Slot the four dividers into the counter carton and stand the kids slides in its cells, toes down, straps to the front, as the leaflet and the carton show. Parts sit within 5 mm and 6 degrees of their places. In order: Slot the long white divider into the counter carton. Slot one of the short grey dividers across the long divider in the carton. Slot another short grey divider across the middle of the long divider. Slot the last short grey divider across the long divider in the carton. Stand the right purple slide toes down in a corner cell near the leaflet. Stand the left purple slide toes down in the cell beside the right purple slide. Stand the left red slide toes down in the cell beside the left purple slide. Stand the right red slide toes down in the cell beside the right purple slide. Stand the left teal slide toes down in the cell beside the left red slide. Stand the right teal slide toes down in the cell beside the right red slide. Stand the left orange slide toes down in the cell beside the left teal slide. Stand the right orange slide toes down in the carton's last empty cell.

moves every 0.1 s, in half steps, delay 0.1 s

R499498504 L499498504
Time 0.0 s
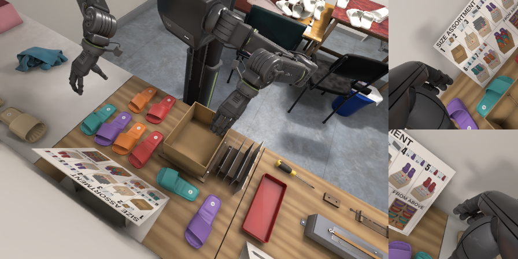C559 R425636365500600500431500427081t513490603i518589604m503590605r489590602l476588586e411580452 L535631334500600500568500573081t513510603i518411604m503410605r489410602l476412586e607620387

hold
Li501500500r500509501l500502501
Lm501500500r500536496l502520506
Li502500500m502500500r502553473l505545497
Lr502543457l506551473
Lr502519463l503531461
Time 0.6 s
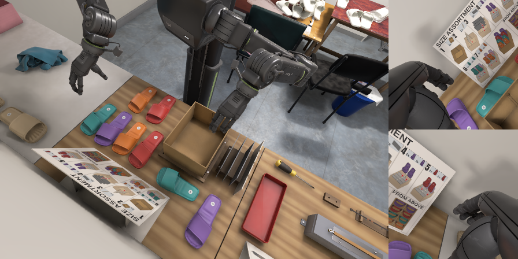C559 R425636365500600500431500427081t513490603i518589604m503590605r489590602l476588586e411580452 L534631334500600501568500573081t513510603i519411604m505410605r490458586l480448588e607620387

Ll502509469
Ll500500489
Lr500499496l501500496
Lr500500498
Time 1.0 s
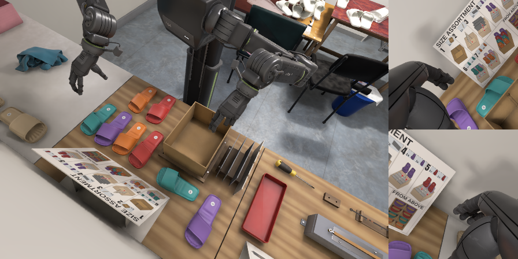C559 R425636365500600500431500427081t513490603i518589604m503590605r489590602l476588586e411580452 L534631334500600501568500573081t513511603i520411604m505410605r491467557l482468551e607620387

Ri501500500r500491501l500498501
Rm501500500r500464495l502480506 Lr500499499l500499499
Ri502500500m502500500r502447472l505455497 Lr500499499
Rr502458456l506449473
Rr502482464l503470461
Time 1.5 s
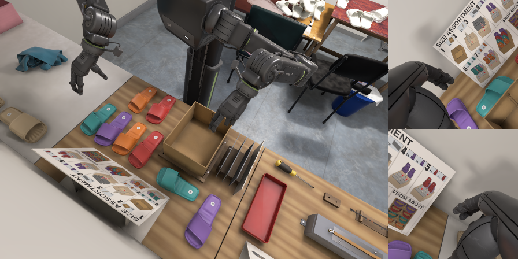C559 R425636365500600500431500427081t513490603i519589604m505590605r490541585l480552588e411580452 L534631334500600501568500573081t513511603i520411604m505410605r492466556l482467550e607620387

Rl502491469
Rl500500489
Rr500500496l500500496
Rr500500498l500500498 B498503503
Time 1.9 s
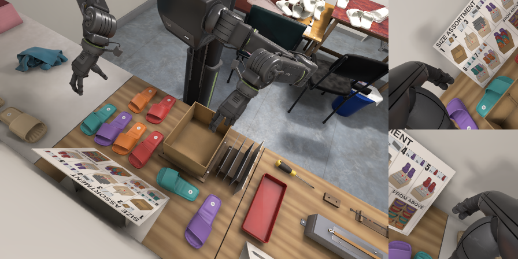C559 R425636365500600500431500427081t513489603i520589604m505590605r491533559l482532552e411580452 L534631334500600501568500573081t513511603i520411604m505410605r492466556l482467550e607620387

Rr500500498 B493511512
B485522524
R512496501 L512500501 B478533536
B471541546
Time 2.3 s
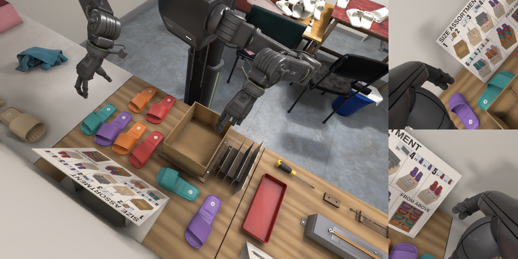C559 R435637361501600500435501424081t513489603i520589604m505590605r492533556l482532550e423580444 L546631335501600500565499576081t513511603i520411604m505410605r492466556l482467550e622620392

B466547553
B463552558
B462554560
B463552559
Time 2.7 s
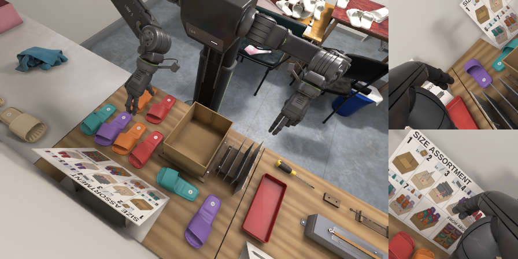C559 R481636346500600500448500415081t513489603i520589604m505590605r492533556l482532550e455580427 L595631338500600500552500585081t513511603i520411604m505410605r492466556l482467550e660620408

B465549555
B469544549
B475536540
B482526530
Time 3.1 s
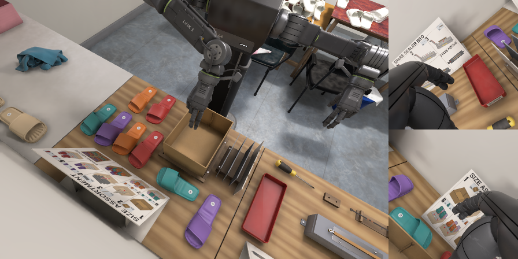C559 R526636340500600500461500408081t513489603i520589604m505590605r492533556l482532550e484580416 L640631350499600500538500592081t513511603i520411604m505410605r492466556l482467550e691620427

B489516518
hold
hold
hold
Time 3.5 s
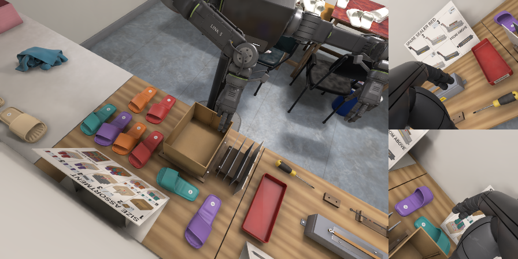C559 R538636340500600500465500406081t513489603i520589604m505590605r492533556l482532550e491580415 L652631355500600500534500594081t513511603i520411604m505410605r492466556l482467550e697620431

hold
hold
hold
hold
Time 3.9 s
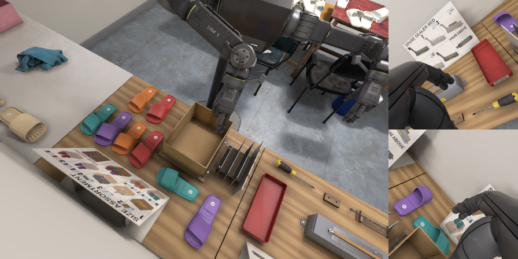C559 R538636340500600500465500406081t513489603i520589604m505590605r492533556l482532550e491580414 L651631354500600500534500594081t513511603i520411604m505410605r492466556l482467550e697620432

hold
hold
hold
hold
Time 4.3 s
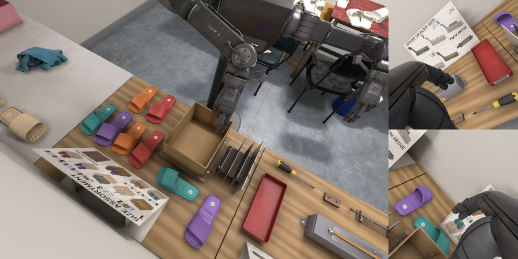C559 R538636340500600500465500406081t513489603i520589604m505590605r492533556l482532550e491580414 L651631354500600500534500594081t513511603i520411604m505410605r492466556l482467550e697620432

hold
hold
L497500503
L497504503501502502500
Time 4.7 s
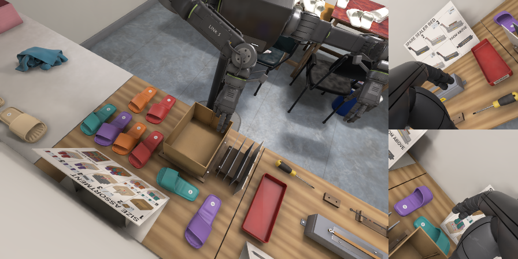C559 R538636340500600500465500406081t513489603i520589604m505590605r492533556l482532550e491580414 L651631354500600500534500594081t513511603i520411604m505410605r492466556l482467550e697620432

L498512501503504503500e499510498
L498520501507508506500e497516495
L496526501508510508500e496524493
L492534500509514513500e494528492
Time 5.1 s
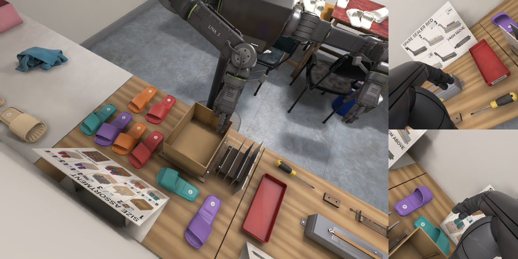C559 R538636340500600500465500406081t513489603i520589604m505590605r492533556l482532550e491580414 L651633354498600503537498593081t513511603i520411604m505410605r492466556l482467550e697622431

L488542499509518514500e493534494
L480548499510522517500e490540489
L474554498512524519500e488542483
L464560495511528523500e484550480
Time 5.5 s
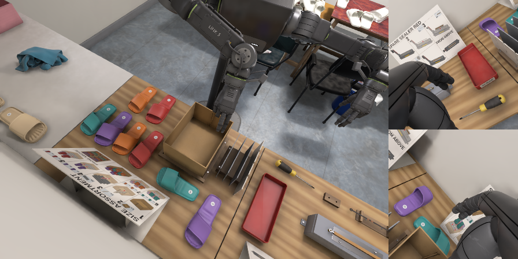C559 R538636340500600500465500406081t513489603i520589604m505590605r492533556l482532550e491580414 L649640354491599509546497589081t513511603i520411604m505410605r492466556l482467550e695628430

L456564494510534525500e481552475
L442566492509538529500e475558467
L430566493509542531500e471558460
L415566494507546532500e464560452
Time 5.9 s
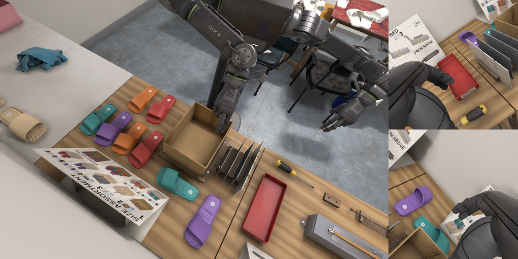C559 R538636340500600500465500406081t513489603i520589604m505590605r492533556l482532550e491580414 L641650353480596518561499579081t513511603i520411604m505410605r492466556l482467550e692636425

L401564493504550534500e460558445
L389560492500552533500e453554437
L376554493498554533500
L368546495496556532500e443540422
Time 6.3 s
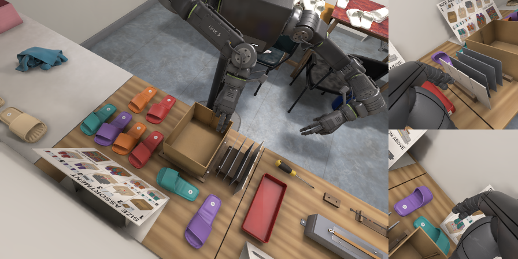C559 R538636340500600500465500406081t513489603i520589604m505590605r492533556l482532550e491580414 L626660351469591527579509560081t513511603i520411604m505410605r492466556l482467550e686644416

L361540497492558531500e438532415
L358532501489560530500e435520410
L359526503488560526500e432508407
L365522506484558523500e432494407
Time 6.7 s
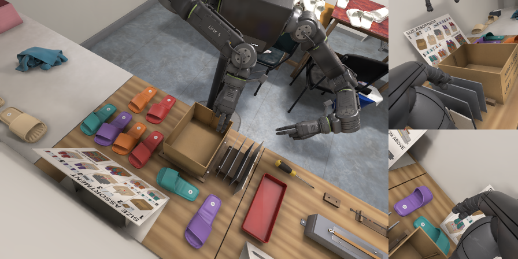C559 R538636340500600500465500406081t513489603i520589604m505590605r492533556l482532550e491580415 L605667351465587535592524532081t513511603i520411604m505410605r492466556l482467550e676648403

L372520508484556517500e432480407
L383518507481554512500e431468409
L398516504478550507500e435454412
L416514500476546505500e437444419
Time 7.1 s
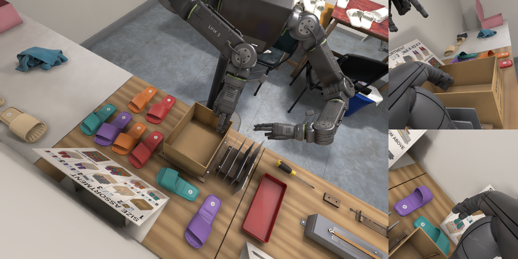C559 R538636340500600500465500406081t513489603i520589604m505590605r492533556l482532550e491580415 L585670351469587539594534501081t513511603i520411604m505410605r492466556l482467550e665645389

L433514494473542500500e444434427
L450512486472538495500e446428434
L468510478471534491500e451422441
L484506472472530489500e455416448
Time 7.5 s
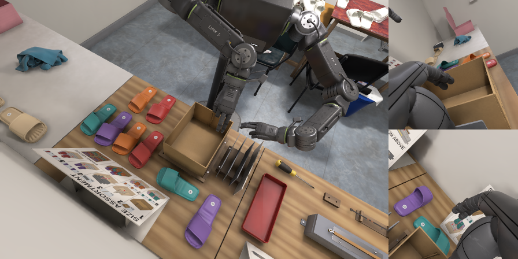C559 R538636340500600500465500406081t513489603i520589604m505590605r492533556l482532550e491580415 L575673350477592533591532475081t513511603i520411604m505410605r492466556l482467550e657634378

L499504463470526487500e461414458
L511500455470520487500e465416465
L520496451471516485500e471422475
L529490449473514485500e476426482
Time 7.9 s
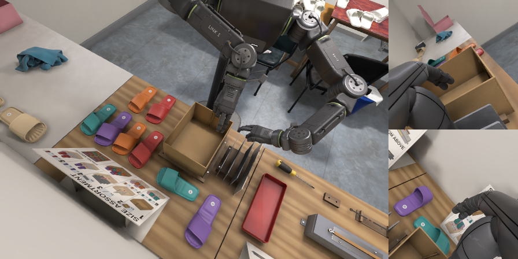C559 R538636340500600500465500406081t513489603i520589604m505590605r492533556l482532550e491580415 L575674343487597521588521458081t513511603i520411604m505410605r492466556l482467550e652621372

L533486450475512486500e479432487
L534484453477508486500e480438487
Re500506498 L533482457478506489500e485446492
L529482464482504489500e487456495
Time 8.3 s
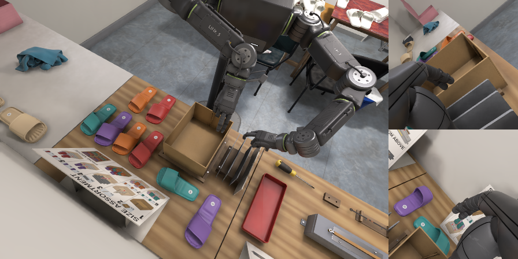C559 R538636340500600500465500406081t513489603i520589604m505590605r492533556l482532550e491580414 L580673335495599509587509451081t513511603i520411604m505410605r492466556l482467550e650611370

L525484471485502492500e490462498
L519488480489502493500
L513492489
hold
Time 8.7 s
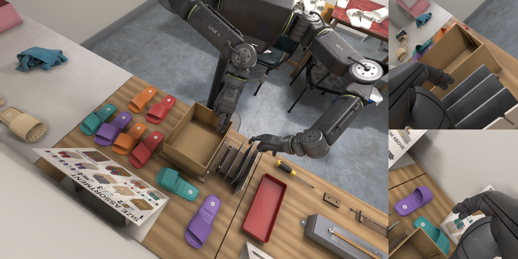C559 R538636340500600500465500406081t513489603i520589604m505590605r492533556l482532550e491580415 L585671330499600501586502449081t513511603i520411604m505410605r492466556l482467550e649606370

hold
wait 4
L499496506
hold
hold
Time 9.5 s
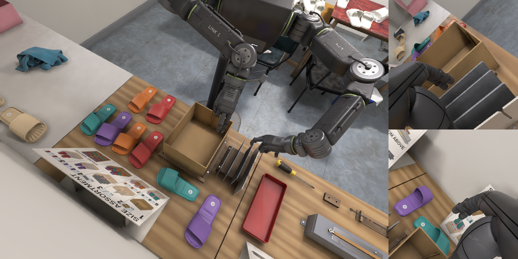C559 R538636340500600500465500406081t513489603i520589604m505590605r492533556l482532550e491580415 L585670329500600500586500449081t513511603i520411604m505410605r492466556l482467550e649606370

hold
R471504518500498500500t500502501i500498501m500498500 L497524503498500500500t500498500i500504501m500502500
R443508532500494500500t500504501i500496501r500501499 L497548503t500493501i500510501m500507500
R410514548500490500500t500511503i500493502m500495501r500500498l500501498e416504550 L495564503t500488501i500514501m500512500
R391516558500488500500t500503501i500499500m500499500r500500499l500501500e402506567 L495560503t500485501i500512500m500512500
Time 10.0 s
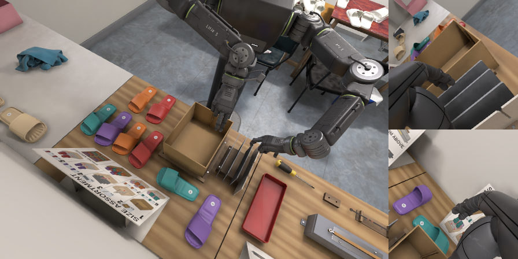C559 R533637342500600500467500406081t513493604i520586605m505588605r492534556l482532550e485580418 L585674329500600500586500449076t513506604i520419606m505415605r492466556l482467550e648609370

R379518566500486500500t500498500i500502500e394510579 L497542505t500487500i500511500m500512500
R376520569500486500500r500500501e397518586 L499524506t500488500i500511500m500512500
R376520569500486500500e399524595 Lt500487500i500511500m500512500
R374522570502486500500e406530601 Lt500488500i500511500m500512500
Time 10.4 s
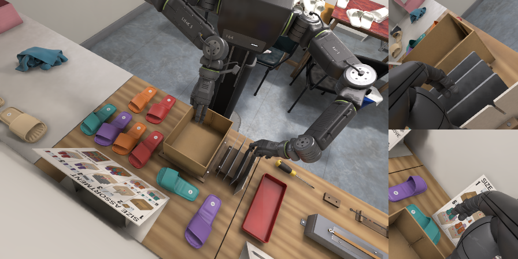C559 R515640351500600499474499404081t513493604i520586605m505587605r492533555l482533550e468582431 L585681330500600500586500449044t513489605i520434606m505431605r492466556l482467550e647611369

R374520570502486500500e415534605 Lt500491500i500506500
R374522570502486500500e424536609 Lt500497500i500504500m500505500
R374520568500484500500e434540612 L500498502m500501500
R374522568500484500500e442542614 Lt500494498i500505499m500504499r500500499l500500499
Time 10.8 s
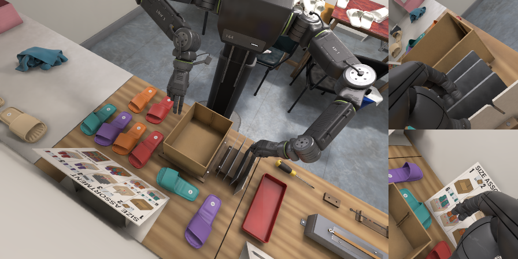C559 R496644362500600500481500402081t513492604i520586605m505587605r492533556l482533550e455587449 L585681330500600500586500449025t513480605i520442606m505441605r492466556l482467550e647612369

R374520568500486500500 Lt500498500i500501500m500502500r500500499l500501500
R374520568502486500500 Lt500496499i500502499m500502499l500501500
R377520567502486500500 Lt500502500i500498500m500500501r500500501l500500501
R381520566502486500500 Lt500502500
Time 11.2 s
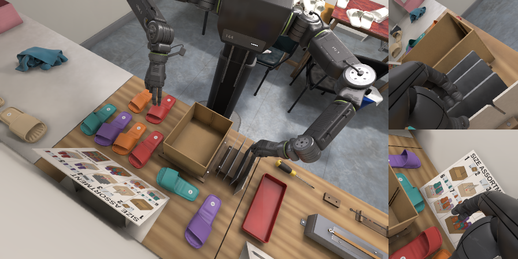C559 R476647372500600500489500401081t513492604i520586605m505587605r492533556l482533550e448595466 L585681330500600500586500449019t513476604i520445605m505444605r492466555l482468550e647612369

R398518558500488500500 Lt500502501
R417514546500492500500
R447508531500494500500 Lm500500499
hold
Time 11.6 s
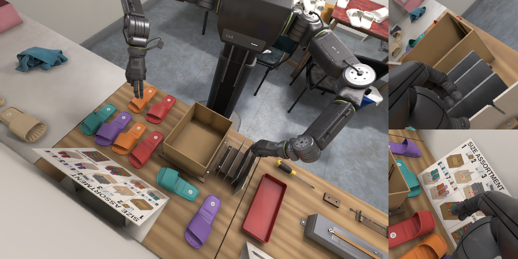C559 R460650380501600500496500400081t513492604i520586605m505587605r492533556l482533550e446601478 L584681330500600500586500449022t513478605i520443605m505443606r492466556l482467550e647612369

hold
hold
hold
hold
